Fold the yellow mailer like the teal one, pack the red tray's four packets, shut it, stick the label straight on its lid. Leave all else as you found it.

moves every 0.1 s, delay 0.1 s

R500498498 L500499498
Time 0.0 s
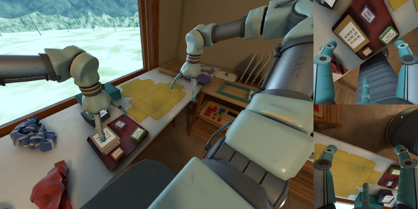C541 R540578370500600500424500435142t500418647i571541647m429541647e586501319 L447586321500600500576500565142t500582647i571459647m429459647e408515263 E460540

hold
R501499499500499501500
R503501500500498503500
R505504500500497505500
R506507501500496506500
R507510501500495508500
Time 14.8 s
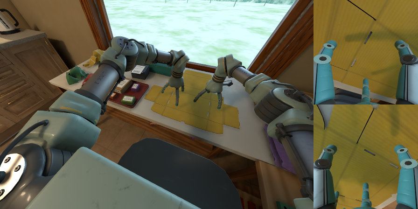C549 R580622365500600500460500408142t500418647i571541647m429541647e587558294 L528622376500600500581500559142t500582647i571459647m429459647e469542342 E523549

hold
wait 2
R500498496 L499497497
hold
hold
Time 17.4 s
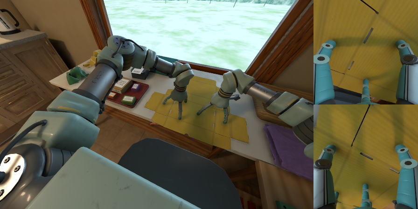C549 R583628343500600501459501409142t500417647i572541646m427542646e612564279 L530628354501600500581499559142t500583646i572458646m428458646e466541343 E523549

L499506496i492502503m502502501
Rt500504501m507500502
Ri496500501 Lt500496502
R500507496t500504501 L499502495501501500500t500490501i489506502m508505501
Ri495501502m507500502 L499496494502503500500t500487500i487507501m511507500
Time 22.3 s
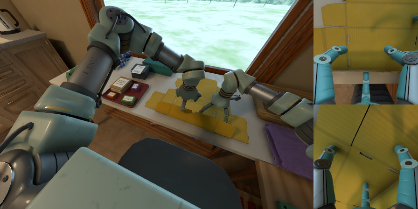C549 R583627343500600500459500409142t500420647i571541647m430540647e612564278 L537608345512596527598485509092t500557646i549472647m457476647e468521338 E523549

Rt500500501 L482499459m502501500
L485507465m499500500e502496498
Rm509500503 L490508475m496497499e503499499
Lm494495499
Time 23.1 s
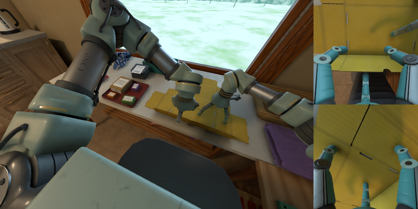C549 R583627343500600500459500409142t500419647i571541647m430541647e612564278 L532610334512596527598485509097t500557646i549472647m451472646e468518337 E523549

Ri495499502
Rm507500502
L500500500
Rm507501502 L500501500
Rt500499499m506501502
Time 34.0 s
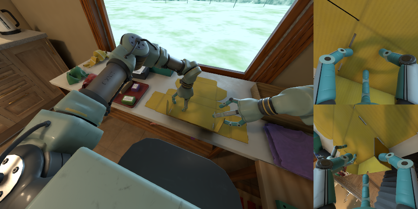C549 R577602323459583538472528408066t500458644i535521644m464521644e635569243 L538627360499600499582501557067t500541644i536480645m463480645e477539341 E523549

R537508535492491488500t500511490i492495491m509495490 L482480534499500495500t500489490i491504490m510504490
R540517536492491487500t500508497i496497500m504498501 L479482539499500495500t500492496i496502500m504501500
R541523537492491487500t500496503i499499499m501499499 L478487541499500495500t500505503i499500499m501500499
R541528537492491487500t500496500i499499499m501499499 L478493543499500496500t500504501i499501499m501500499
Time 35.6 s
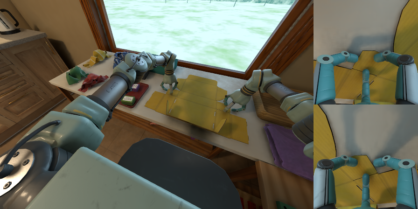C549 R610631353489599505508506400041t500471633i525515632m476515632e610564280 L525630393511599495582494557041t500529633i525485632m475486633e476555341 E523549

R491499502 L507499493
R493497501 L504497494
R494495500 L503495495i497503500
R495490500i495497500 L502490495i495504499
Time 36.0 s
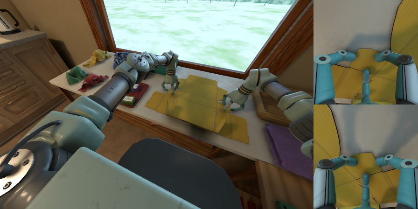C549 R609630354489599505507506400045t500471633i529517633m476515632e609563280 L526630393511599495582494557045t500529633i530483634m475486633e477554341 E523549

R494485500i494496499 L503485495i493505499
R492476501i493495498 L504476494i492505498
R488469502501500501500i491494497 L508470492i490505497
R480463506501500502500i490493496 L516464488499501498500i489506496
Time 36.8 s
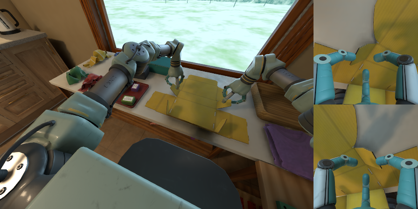C549 R598611360484598509507510401038t500471633i521512629m476515632e606554284 L538611388517598493582490557038t500528633i522489629m475486633e480544340 E523549

R452506521506500513500 L545506476493500488500
R458517518506500513500i501500503 L540517478493500487500i500498503
R463524515506500512500i505502504 L534524481494500488500i504496505
R470529511505500510500i507503505 L527529484496500490500i506496505
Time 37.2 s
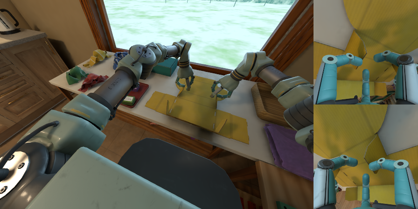C549 R582616366470594514506517402035t500471633i517509629m476515632e601560286 L552616380530594485580484558035t500528633i517490629m475486633e485550338 E523549

R477527508504500507500i507504504 L520527487497500493500i506496504
R491507502501501502500i506504503 L506507493499500497500i506496503
R504484496499501498500i506504502 L493484499501500501500i506497503
R517467489498500494500 L479466506503499505500i505497502
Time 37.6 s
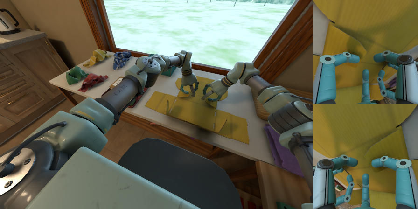C549 R578620368465592516504519402040t500471633i523513633m476515632e599563287 L557620378535592483579481558040t500529633i523486633m475486633e487554337 E523549

R525462485497500492500i504503501 L471463509505500508500i504498501
R531466482496500490500i501501500 L465467512505500510500i502499500
R535472479495500490500i499500499 L461473513505500510500i500501499
R540480468496500492500 L450480510504500509500i499501499e470474506
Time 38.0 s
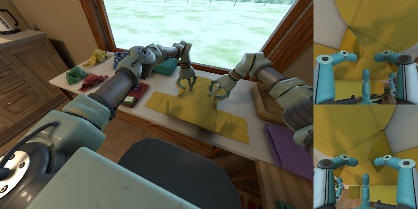C549 R588609363475596513506514401042t500471633i526515633m476515632e604554284 L546609383525596489581486557043t500529633i526484634m475486633e482544339 E523549

R543486456497500494500 L438485504503500506500
R544493443498500496500e549500455 L427492497502500505500i499501499
R542499435498500496500 L423499490501500504500
R538508432498500496500 L422508486501500504500
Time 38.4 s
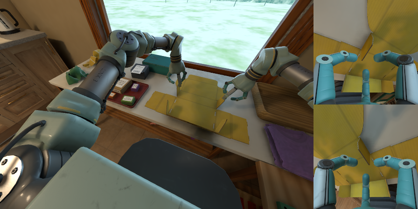C549 R602606349481598510507511401042t500471633i525515633m476515632e620552269 L527606384519598492581489557042t500529633i525485633m475486633e459534342 E523549

R535517431497500496500 L424517484501500504500
R531531435497500497500 L430530483501500504500
R527541442497500497500 L438542483501500504500
R518546457498500497500 L455546486501500503500
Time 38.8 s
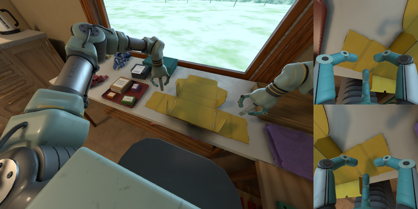C549 R614613326486599508507509401042t500471633i525515633m476515632e633557249 L501613379515599493582492557041t500529633i525486633m475486633e436534342 E523549

R510542473 L472543491501500502500
R504529488499500498500 L487529495
R502515495
hold
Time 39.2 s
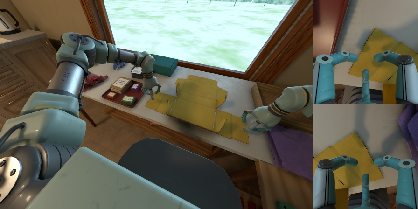C549 R618627317488599506507507400042t500471633i525515633m476515632e635562243 L491627377512599494582493557041t500529633i525486633m475486633e431540342 E523549

hold
L499499499
hold
hold
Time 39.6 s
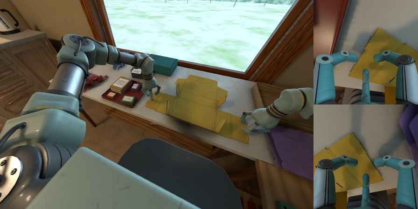C549 R618627317489599506507507400042t500471633i525515633m476515632e635562243 L491627377512599494582493557041t500529633i525486633m475486633e431540342 E523549

L500499499
R499498499
hold
hold
R499498499
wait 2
R499506498 L500506498501500501500
R499512498499499499500 L501512497501500502500
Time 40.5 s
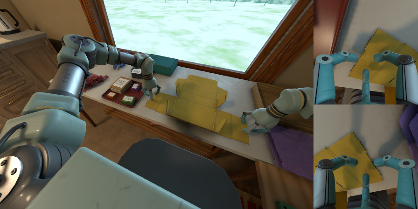C549 R618628317489599506507507400042t500471633i525515633m476515632e635562243 L491628377512599495582493557041t500529633i525486633m475486633e431540342 E523549

R497512499 L502513496
R495506502 L505507497
R492502503 L507502496
R489501504 L509501494
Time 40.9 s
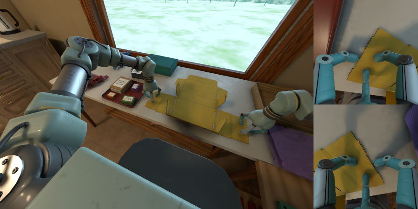C549 R617631317490599505508506400041t500471633i524515632m476515632e634564245 L493631376510599495582494557041t500528633i525486632m475486632e434541343 E523549

R490500503 L509501494
R491499503501500501500i501500501 L507500496i500499502
R493497502502500504500 L506497496498500497500
R495494501503500506500i497498501 L504494497497500494500
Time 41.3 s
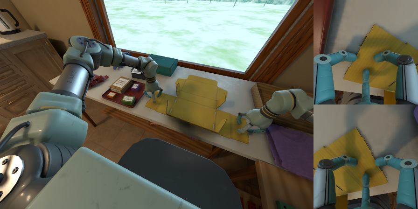C549 R615630318489599506508506401044t500471633i529517633m476515632e634564246 L495630375510599495582494557044t500528633i529483633m475486633e435541343 E523549

R496491500504500509500i495496500 L503491497496500491500i495503501
R497488500505500510500 L502488498495501489500i493504499
R497485500505500510500i492494498 L502486497495501489500i492505498
R496483501505500509500i490494497 L503483497496500490500i490506497
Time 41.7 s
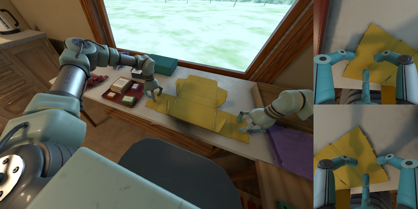C549 R614627318479597510507512401046t500471633i531518635m476515632e635564242 L495627375521597490581489557046t500528633i531482636m475486633e430542342 E523549

R494482501504500507500i489493496 L505482496497500493500i489507496
R492482502502500506500i487492495 L507481495498500494500i487507495
R489481504502499504500i486492494 L510481494498501496500i486508494
R486480505502499504500i484491494 L513481492498501496500i485509493
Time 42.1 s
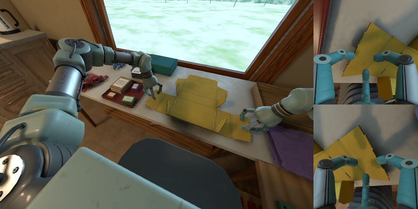C549 R613621319473595514505516401046t500471633i532518635m476515632e636563241 L497621374527595488580485558047t500528633i532482636m475486633e427542342 E523549

R482480507502499505500i483490493 L516480491497501495500i483509492
R479481508502499506500i483489493 L520481489497501494500i482510491
R476484509503499508500i482489493 L522484487496501493500i482511492
R474488510503499509500 L524488487495501492500i485509495e507502502
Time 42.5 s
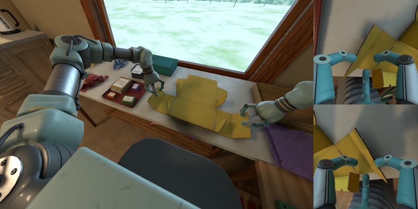C549 R609614322469594516505518402037t500471633i519511627m476515632e636561243 L502614372532594486579482558037t500528633i520489626m475486633e428539342 E523549

R477492510504500509500i494497500 L522491488495500491500i493504500e505504502
R478492509504500509500i500500503 L521492489496500491500i499500503
R480495507504500509500i504502505 L518495489496500491500i503498505
R483500506504500508500i506503505 L515499491496500491500i505497506
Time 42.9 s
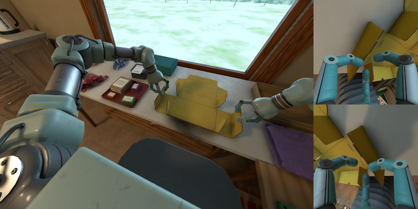C549 R600611325458589520503523403033t500471633i514508628m476515632e635563243 L510612368542589480577477559033t500528633i514492627m475486633e428540342 E523549

R490508503504500507500i508504505 L508507494497500492500i507496506
R496514500503500507500i509506506 L502514497497500493500i509494506
R501518498504500510500i511507506 L498518499495500491500i510493506
R503514498506500512500i508505504 L497514501494500488500i508495504
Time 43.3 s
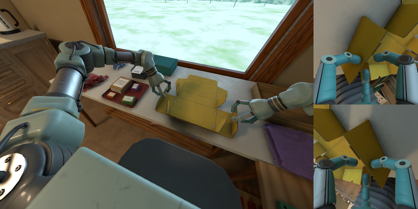C549 R599616326449583523501528404040t500471633i524514633m476515632e635568242 L511616367550583476575472560040t500528633i523486633m475486633e426546342 E523549

R501503499507500513500i506503502 L498503500494500487500i506496503
R498491500506501511500i504502501 L501491498495500488500i504498501
R493480502 L505480496
R488474504501500502500i499500500 L510475494499500498500
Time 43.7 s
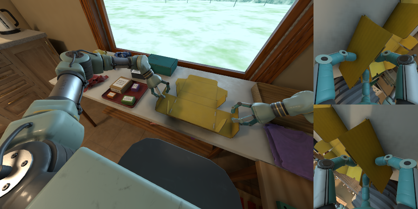C549 R598613326441575529496533406045t500471633i530517635m476515632e635572238 L512613367559575472571467562045t500529633i529483635m475486633e423552341 E523549

R481471507498500497500i498499499 L518471490502500504500i498501499
R475470510496500492500i496498498 L525471487504500508500i497502499
R468473514495500489500i495497498 L532473483506500511500i495503498
R462477517494500486500i495497498 L537477481507500514500i495503498
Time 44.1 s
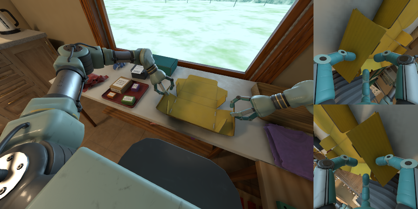C549 R591605329446580526499530405044t500471633i528516633m476515632e634566245 L519605363554580475573470561044t500529633i529483634m475486633e428543342 E523549

R456485519493500484500i495497499 L542485479508500516500i495503498
R455492520492500482500i497498499 L544492478508500517500i496502499
R457499519492500483500i499500500 L542499479508500516500i499501500e564472499
R462503517493500485500i501500500 L536504482507500514500
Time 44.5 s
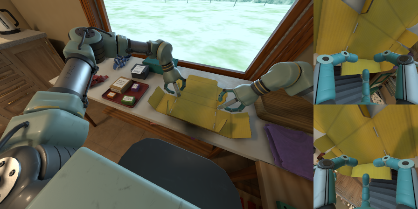C549 R577602336463591518504520402040t500471633i524514632m476515632e626558261 L533602356537591482579480558040t500529633i524486632m475486633e447532343 E523549

R473504511496500490500 L525504487505500510500i501499500
R487502505 L511502493
R510495494501500502500 L489495504500499498500
R529488485503500507500 L470488513497499493500
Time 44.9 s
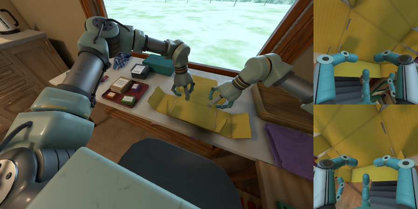C549 R571603338470594514506517402041t500471633i525514632m476515632e621555268 L538603354529595486580484558041t500529633i525486632m475486633e456529342 E523549

R543484478504500508500 L456484519496500491500
R545482477504500507500 L453482520497500493500
R539479480502500504500 L459479517
R529474485500500500500 L470474513500500500500
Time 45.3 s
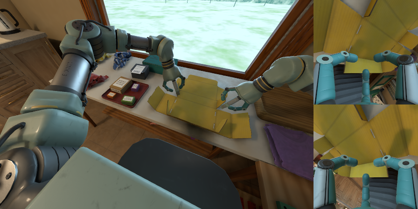C549 R586597332463591518504521402041t500471633i525514632m476515632e630555255 L524598361537591483578479559041t500529633i525485632m475486633e439530341 E523549

R512469493498500496500 L488469505502500504500
R497468500496500493500 L502468498503500507500
R492476503497500494500 L507476495503500507500
R494487502498500496500
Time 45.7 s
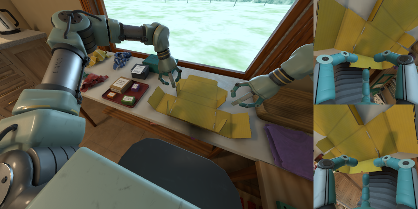C549 R588588331468593515505518402041t500471633i525514632m476515632e629547256 L522588362532594485579482558041t500529633i525485632m475486633e440523339 E523549

hold
hold
hold
hold
hold
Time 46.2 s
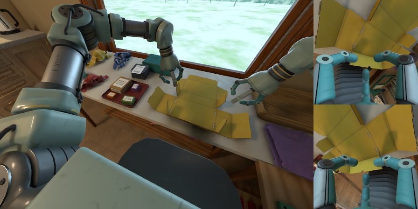C549 R588587331469594515505517402041t500471633i525514632m476515632e629546257 L522587362530594486579483558041t500529633i525485632m475486633e441522339 E523549

R499498499 L499498498
hold
hold
L499498499
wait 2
R515498491 L483498506500500499500
R533498483501500501500 L466498514499500498500
R551502475501500502500 L449502523
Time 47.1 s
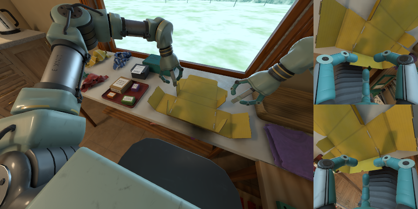C549 R590587329469594515505517402041t500471633i525514632m476515632e631546253 L519587363531594486579483558041t500529633i525485632m475486633e437522339 E523549

R559511472501500502500 L442510526499500498500
R558527472501500503500 L443525526499500498500e467521498
R551543476 L449541523499500497500e473528501
R538558482501500502500 L463556517499500497500
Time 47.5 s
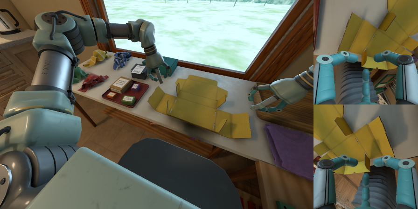C549 R610592321466593516505519402041t500471633i525514632m476515632e637550241 L501592372534593484579481559041t500529633i525485632m475486633e424528338 E523549

R524565488501500502500 L475563510499500498500
R512559493501500502500 L487558505499500498500
R502548498 L497547500
R485536506500500499500 L514535492501500501500
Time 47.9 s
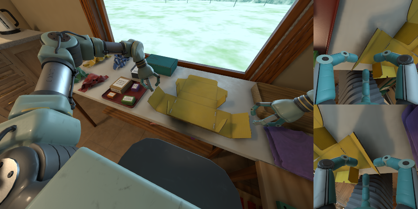C549 R618613317464592517504520402041t500471633i525514632m476515632e638561236 L493612376536592483578480559041t500529633i525485632m475486633e421540339 E523549

R470527513499500497500 L528528485502500503500
R465516515500500499500 L533517483501500501500
R469506513501500502500 L529507485499500498500
R476499510503500505500 L523500488498500495500
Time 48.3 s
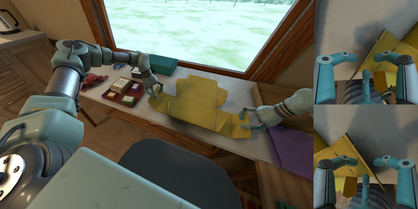C549 R608623322464592517505520402041t500471633i525514632m476515632e635565241 L502622371535592483578481559041t500529633i525485632m475486633e427544342 E523549

R479496507504500507500 L518499490497500492500
R484495506505500510500 L514499491495500489500
R488495504506500513500 L510497494494500487500
R490491504507500514500i499500500 L508491495494500486500i500501500
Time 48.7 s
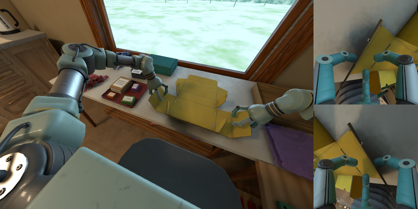C549 R602622324455587521502525403042t500471633i526514633m476515632e635568241 L508622368545587478576475560042t500529633i526485632m475486633e426548342 E523549

R491485503507500514500 L508485496494500486500i499501500
R492481502506500513500 L507481496494500487500
R493479502505500511500 L506479496495500489500i498502500
R491476503i497499500 L508476494
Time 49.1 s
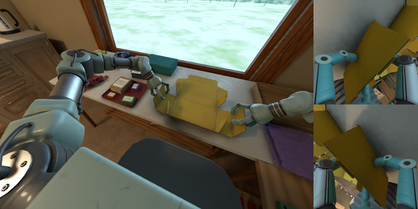C549 R600617325443578527498531405043t500471633i527515633m476515632e635571239 L511617367557578473572469562043t500529633i527484633m475486633e423552341 E523549

R487473505501500502500 L511473492499500498500i497502500e505486501
R481470507499500496500i496498499 L518470489501500503500i496502499
R474470510497500492500 L524470487503500507500
R467473514495500489500i496497498 L532473483505500511500i495503499
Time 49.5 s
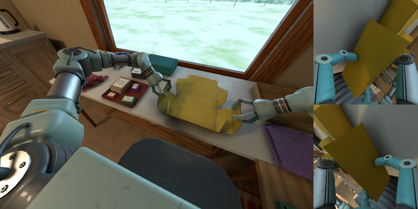C549 R595609327442577527498532405043t500471633i527516633m476515632e635567242 L515608365558577473571468562043t500529633i527485633m475486633e425545341 E523549

R461477517493500486500i495497498 L538477481507500514500
R456484519492500484500 L543484479508500517500i495503498
R454490520492500482500 L545491478509500518500t500500499
R456498519493500483500i496497499m499500501 L543499479508500517500
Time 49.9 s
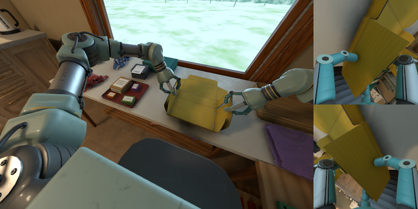C549 R581602334458589520503523403042t500471633i525515633m475515632e629558257 L529602358542589480577477560042t500529633i525486633m475486633e441533343 E523549

R461503517494500485500 L537503481507500514500i496502498
R472504511496500489500 L526504486505500510500
R486502505t500501500 L512502492m501499500
R508495495501500502500m501500500 L490496503500500498500
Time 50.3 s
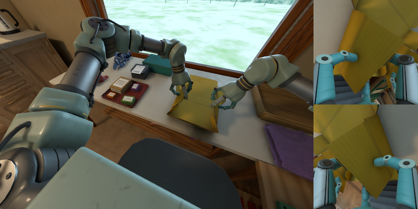C549 R571603339471595514506517402043t500471633i526515633m474514633e621553268 L539603354529595486580484558042t500529632i526485633m474486633e457528341 E523549

R528489486503500508500i495497498 L470489513497500492500i494502499
R542484479504500509500i495497498m501500499 L456484519496500491500i495502499
R545482477504500507500 L453482520496500492500
R539479480 L459479517498500496500t500500501
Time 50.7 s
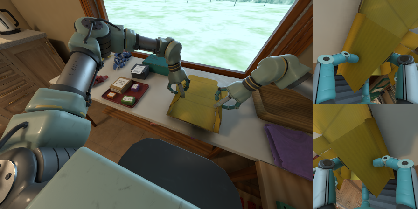C549 R583599333464592517505520402038t500472633i522512631m475514633e629554257 L528599359536592483578480559039t500529632i521487632m475485633e442529342 E523549

R530475485500500500500i502501501 L469475513500500500500i502499501
R512470493498500496500i503502501 L487470505502500504500i503499501
R498468500496500493500t500499500i504502501 L501468498503500507500m500501500
R492475503497500494500 L507476496503500507500e521477495
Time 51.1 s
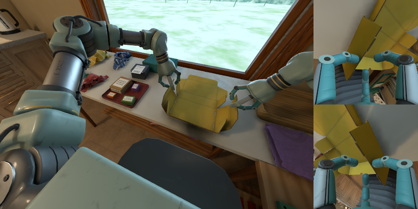C549 R590591330465592517505520402039t500472633i523513632m475514632e631548254 L521591362536592484578480559040t500529633i523487632m475485633e438524340 E523549

R494486502498500496500 Li502499500
L501495498i501499500
hold
R499499499
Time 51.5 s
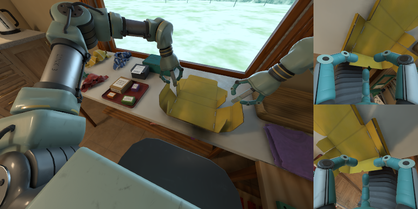C549 R588587331469594515506517402041t500471633i525514632m475514632e629545257 L522587362531594486579483558041t500529633i525486632m475486633e441520339 E523549

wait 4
R499499498
hold
hold
hold
R504498510499500498500 L509501492501500502500t500503500i503498501m497498501
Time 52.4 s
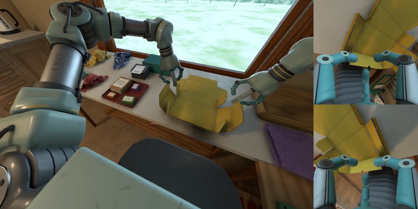C549 R588587331469594515506517402041t500471633i525514632m475514632e629545256 L522587362531594486579483558041t500529633i525486632m475486633e441520339 E523549

R508497521498500495500 L519504485502500505500t500507505i511494510m489494510
R513497533497500492500 L528511479504500507500t500515513i514492514m486492514
R516500539496500491500 L531518477504500509500
R516505541495500490500 L530527477505500509500
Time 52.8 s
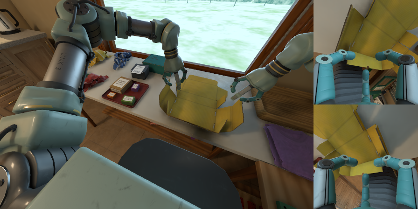C549 R591587338475596512507514401041t500471633i525514632m475514632e623541266 L528590357525596488580486558066t500539642i536479643m464479644e451519339 E523549

R515512540495500490500 L526533479505500510500
R513521535496500489500 L521539483505500510500
R511529529496500489500 L518541486505500510500t500501500
R507537520496500489500 L515544488505500510500
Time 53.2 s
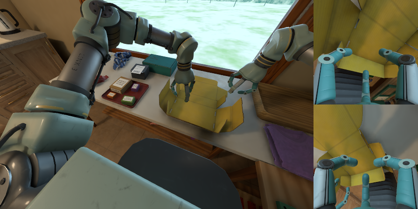C549 R597592352486599506508507401041t500471633i525514632m475514632e610540279 L537602351513599494582493557073t500544646i539477646m461478647e466521338 E523549

R504541513496500489500 L512544490505500509500
R501537505497500491500 L508538492504500508500
R499531501498500493500 L505531494503500506500
R498527499 L502530497
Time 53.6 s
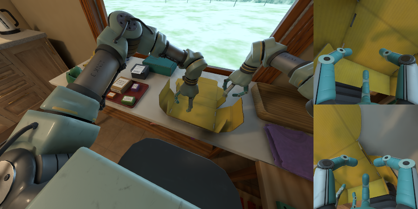C549 R599606356497600501509501400041t500471633i525514632m475514632e603545285 L541616348502600499582499557074t500545647i539477646m461478647e477527337 E523549

R498527498 L500532498
R499524498500501499500 L499530499
R499518498 L499523499
R499510499 L500512499
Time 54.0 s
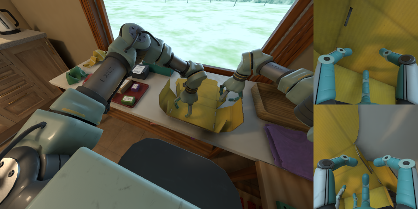C549 R599616356500600500508500400041t500471633i525514632m475514632e603551286 L542627348500600500582500557074t500545647i539476646m461477646e480534338 E523549

L499510499
hold
Li499501501
Li499502501
